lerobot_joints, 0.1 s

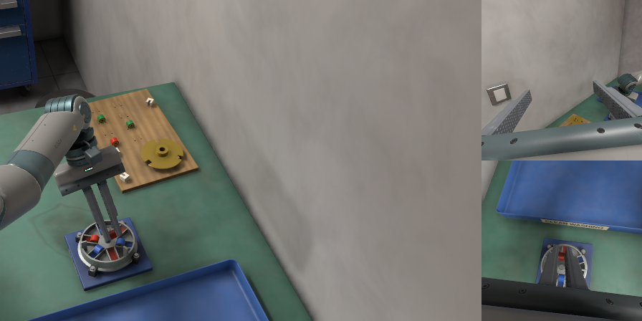R joints 46 75 -63 117 49 -97 -34, 465 -584 110, 5 -49 -87, -96 20 -17, 13. L joints 37 13 -17 138 -129 73 10, 559 -12 463, 55 -83 -7, -83 -55 6, 128. Torso joints 815. Camera 18 -1344 1222, 51 49 -71, 77 -63 12
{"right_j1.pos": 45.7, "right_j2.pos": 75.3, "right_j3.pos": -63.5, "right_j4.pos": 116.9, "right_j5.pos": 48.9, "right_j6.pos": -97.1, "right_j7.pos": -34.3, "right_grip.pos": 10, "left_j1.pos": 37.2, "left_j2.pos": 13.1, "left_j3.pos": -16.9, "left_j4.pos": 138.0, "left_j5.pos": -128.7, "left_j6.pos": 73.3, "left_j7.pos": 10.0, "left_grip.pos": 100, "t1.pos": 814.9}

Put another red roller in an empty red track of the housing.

{"right_j1.pos": 43.3, "right_j2.pos": 75.5, "right_j3.pos": -64.3, "right_j4.pos": 115.0, "right_j5.pos": 47.8, "right_j6.pos": -93.4, "right_j7.pos": -33.3, "right_grip.pos": 6, "left_j1.pos": 37.2, "left_j2.pos": 13.1, "left_j3.pos": -16.8, "left_j4.pos": 138.0, "left_j5.pos": -128.7, "left_j6.pos": 73.3, "left_j7.pos": 9.9, "left_grip.pos": 100, "t1.pos": 814.9}
